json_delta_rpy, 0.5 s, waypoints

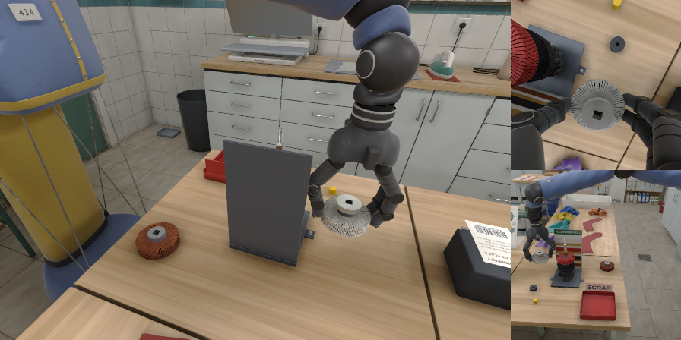R 1038 -318 127, -1 0 -100, 99 15 -2, 81, tips 0 -50 177, 15 53 178, -15 54 178. Camera 951 -727 460, -18 82 -54, 98 22 1

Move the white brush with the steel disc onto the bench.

{"arm": {"position": {"x": 14.2, "y": -4.8, "z": -88.5}, "rotation": {"roll": -0.2, "pitch": -0.5, "yaw": 0.0}, "grip": 0.44, "thumb": {"thumb_x": 0.0, "thumb_y": 16.4, "thumb_z": -2.0}, "index": {"index_x": 0.0, "index_y": -14.3, "index_z": -0.9}, "middle": {"middle_x": 0.0, "middle_y": -14.3, "middle_z": -0.9}}}
